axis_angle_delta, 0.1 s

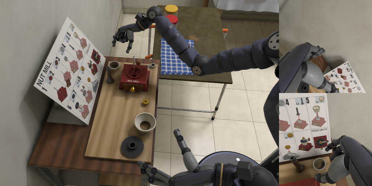R 633 -530 145, 37 48 -80, 79 -61 0, 45, tips 15 6 125, 15 88 125, 6 43 74, -10 40 66, -22 39 59. L 534 100 363, 54 -84 -9, -79 -54 29, 96, tips 15 12 123, 21 -106 124, 4 -106 125, -13 -107 122, -28 -104 102. Base. Camera 598 330 900, -4 -60 -80, -100 7 -1

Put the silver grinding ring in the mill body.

right position: 1.0 -1.4 -4.9; rotation: 0.64 -0.58 -0.50 7.0; gripper: 4.5; thumb: 0.0 0.0 0.0; index: 0.0 -0.1 0.0; middle: 0.0 0.0 0.0; ring: 0.0 0.0 0.0; little: 0.0 0.0 0.0
left position: 0.0 0.0 0.0
